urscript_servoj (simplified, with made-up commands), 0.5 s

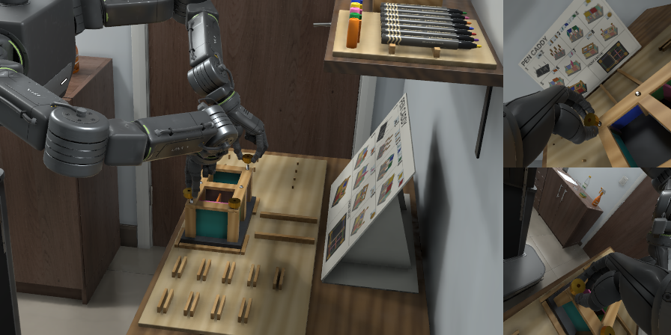R joints 83 42 -96 97 119 -63 -64, 446 -87 136, -6 -2 -100, -34 94 0, 17, tips 13 23 105, 20 54 106, 5 50 105, -8 34 52, -18 33 47. L joints 95 35 -113 111 47 -66 91, 532 92 136, 0 0 -100, -100 0 0, 18, tips 12 -24 104, 20 -54 105, 5 -54 105, -9 -36 47, -18 -35 43. Torso joints 790. Base. Camera 726 -1442 868, -11 89 -44, 99 14 4
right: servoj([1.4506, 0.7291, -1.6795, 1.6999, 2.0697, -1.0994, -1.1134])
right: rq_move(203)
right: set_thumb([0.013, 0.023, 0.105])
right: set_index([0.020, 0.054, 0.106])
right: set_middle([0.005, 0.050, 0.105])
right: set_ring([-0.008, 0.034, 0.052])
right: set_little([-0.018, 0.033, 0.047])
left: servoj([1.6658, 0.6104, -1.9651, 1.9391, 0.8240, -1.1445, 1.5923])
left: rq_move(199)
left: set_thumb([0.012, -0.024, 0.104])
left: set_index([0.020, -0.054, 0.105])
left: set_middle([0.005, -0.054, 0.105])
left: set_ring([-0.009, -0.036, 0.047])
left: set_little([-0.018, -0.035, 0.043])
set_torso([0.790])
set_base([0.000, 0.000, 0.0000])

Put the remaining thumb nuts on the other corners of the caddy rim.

right: servoj([1.4383, 0.6408, -1.6717, 1.5485, 2.1551, -1.2242, -1.1202])
right: rq_move(255)
right: set_thumb([0.015, 0.033, 0.103])
right: set_index([0.019, 0.047, 0.104])
right: set_middle([0.005, 0.047, 0.104])
right: set_ring([-0.008, 0.034, 0.050])
right: set_little([-0.018, 0.033, 0.045])
left: servoj([1.6662, 0.6109, -1.9650, 1.9406, 0.8240, -1.1452, 1.5929])
left: rq_move(246)
left: set_thumb([0.013, -0.040, 0.099])
left: set_index([0.019, -0.046, 0.103])
left: set_middle([0.005, -0.046, 0.101])
left: set_little([-0.018, -0.034, 0.044])
set_base([0.000, 0.000, -0.0002])
